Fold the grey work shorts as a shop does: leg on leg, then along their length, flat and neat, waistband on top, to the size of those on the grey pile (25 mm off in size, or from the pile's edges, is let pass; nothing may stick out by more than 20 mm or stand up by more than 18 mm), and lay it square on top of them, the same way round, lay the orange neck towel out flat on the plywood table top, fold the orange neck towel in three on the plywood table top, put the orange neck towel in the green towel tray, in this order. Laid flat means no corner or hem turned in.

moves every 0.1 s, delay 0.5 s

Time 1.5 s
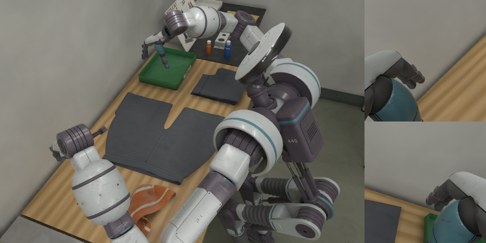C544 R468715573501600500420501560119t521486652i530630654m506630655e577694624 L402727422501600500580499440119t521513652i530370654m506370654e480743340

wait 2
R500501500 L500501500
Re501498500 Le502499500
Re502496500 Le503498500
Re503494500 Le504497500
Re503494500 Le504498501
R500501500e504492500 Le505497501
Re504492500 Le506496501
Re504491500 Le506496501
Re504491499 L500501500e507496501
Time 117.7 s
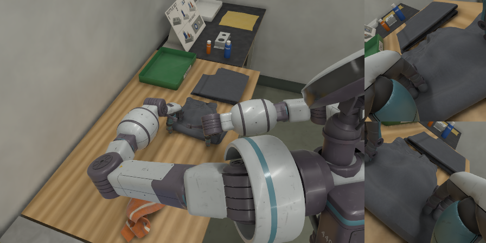C544 R535781507502600507526493596071t521512653i530604655m506604654e639702473 L490781528504600506455507411071t521488653i530396654m506396655e444706396

Lm499500500
hold
L500502501i500500499
hold
Li501500499
Li501499500
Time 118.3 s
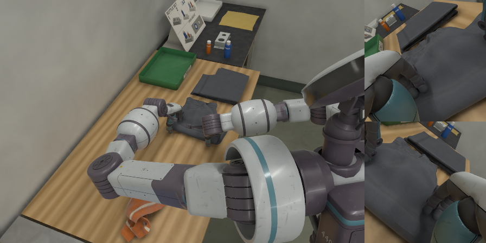C544 R535781507502600507526492596071t521512653i530604655m506604654e639703473 L490781528504600506455507411071t521488653i529396655m506396655e444706396

L500502500
L500503500m501499500
hold
hold
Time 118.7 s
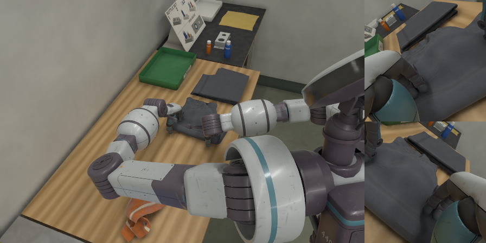C544 R535781507502600507526492596071t521512653i530604655m506604654e639703473 L490782528504600506455507411071t521488653i529397654m505396654e444706396

R500502502t500504500i500496500m500497500 L501502502t500496500i500504500m500503500
R501501503t500507500i500493500m500493500 L501502503t500493500i500508500m500507500
R501501504t500510500i500490500m500490500 L502502503t500490500i500510500m500510500
R501501504t500511500i500489500m500489500 L501502503t500489500i500511500m500511500
R500501503t500510500i500489500m500489500 L501502503t500490500i500512500m500511500
R500501502t501500500i500499500m500498500 L501502503t500491500m500504500
R500502502t501511498i500492498m500496499 L501503503t500498500i500505500m500504500
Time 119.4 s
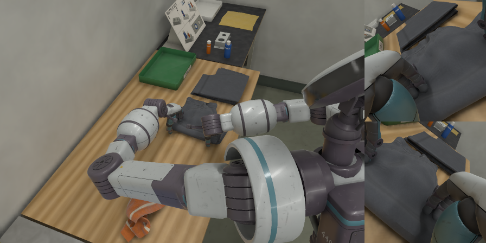C544 R535781508502600507526492596067t521514653i530602655m506602654e639703473 L490782528504600507455508411068t521486653i530398654m506398654e444707396

R501502503t502525494i500483496m500492498 L501503503t500497500i500504500m500504500
R501501504t503534490i500477494m500488497 L501503503t500495499i500505499m500501500
R501501504t502526491i500481495m500489497 L501503503t501482496i499513497m500505499
R500501503t501512497i500489498m500492499 L501503503t502471492i499519495m500508498
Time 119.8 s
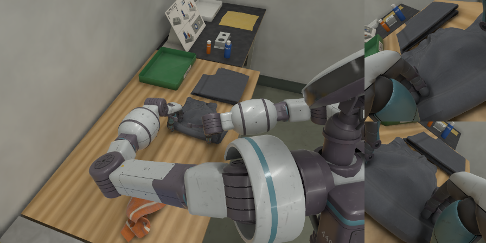C544 R535781509502600507526492596046t521525653i530591655m506591654e639702473 L491782530504600507455508411046t521475653i530408655m506409654e445707397

R500502502t499502501i499493500m500497501 L501502503500500501500t502478494i499515496
Rt499498502i499496500 Lt500491498i500508499
R500502501t498496502i500497500m500498501 Lt499500501i500505500m500501501
Rt498496502i500499500m500499501 L499503500t499503501i500503500
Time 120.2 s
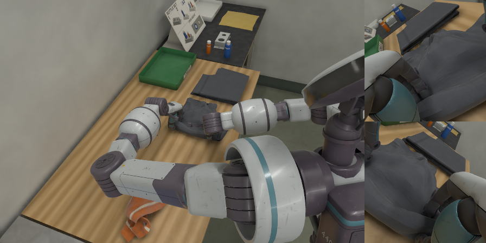C544 R536781511502600507526492596009t524549648i530576651m506581652e640702473 L491782531504600507455508411036t522470653i530414654m506414654e446707399

Rt498496502i500500501 Lt499503501i500502500
Rt499497501 Lt499503501i500501500
Rt499498501i500501501 Lt499503501
R500502502t500508498i500495499m500496500 L499503501t500493499i500506499m500503500
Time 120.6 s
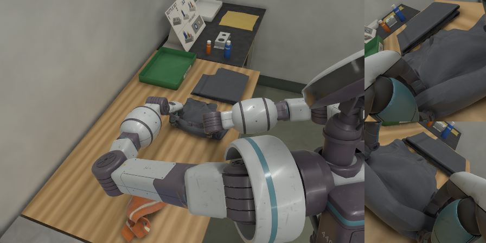C544 R536781511502600507526492596008t524548649i529575653m506578652e640702473 L492782532503600507455508411012t523454650i529422653m506420652e446707399

Rt501520493i500488496m500493498 L500503502t502480494i500513496m500507498
R500502503t503530488i500481493m501489497 L501503503t503471489i500519493m500510497
R501503503t502528489i500482493 L501504503t502474489i500520493m500509497
R501502503m500491497 L500503503m500508497
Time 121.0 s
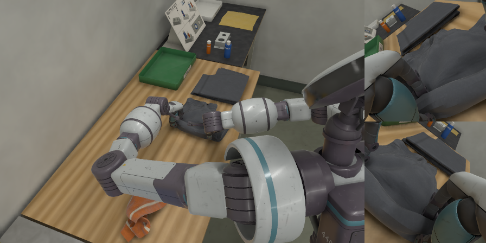C544 R536781511502600507526492596014t522541652i529574654m506577653e640702473 L492782532503600507455508411017t522459652i529423654m506420653e446707399

R501503503t502527489i499481493m500491497 L500503503t502476490i499520493
R500503504i498480492m500490496 L501504503t502475490m501508498
R501503505t502528488 L501504504t502474489i499521492
R501503505i499479491m501490496 L501504504i500521492m500508497
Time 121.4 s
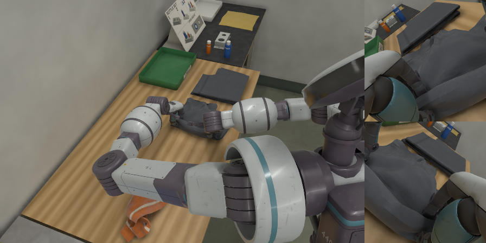C544 R536781512502600507526492596005t523546651i530572653m506573653e640702473 L492781533503600507455508411008t523453650i530425653m506425652e446707400

R501503504e500497501 L501504504t503473489m500508497
R501503504t503529488 L501504504i500521492
R501503505 L501504504
Lt503472489i500522492m501508497
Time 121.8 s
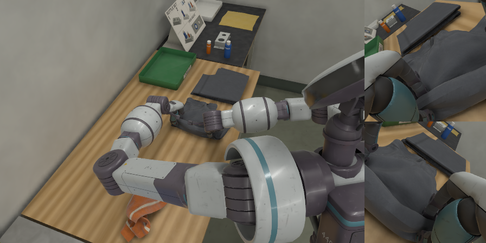C544 R536781513502600507525492596004t523547651i528571654m506571653e640702473 L493781533503600507455508411006t523454651i529426654m506427653e447708401

Lt503472488
Rm500490496 Lt503471488m500508497
Li500522491m500509496
hold
